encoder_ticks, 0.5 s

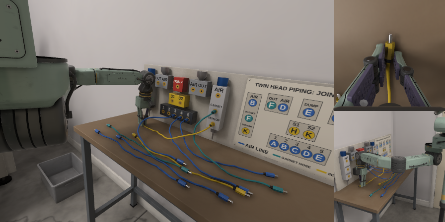R joints -69 95 90 88 -90 -90 -95, 745 253 22, 2 7 -100, 97 -24 0, 13. Torso joints 619. Base. Camera 166 -353 353, 76 58 -29, 63 -77 8
1266,3125,3077,3051,1020,1023,962,13,619,0,0,2048

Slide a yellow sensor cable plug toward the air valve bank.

1265,3123,3074,3048,1017,1023,966,25,619,0,0,2048
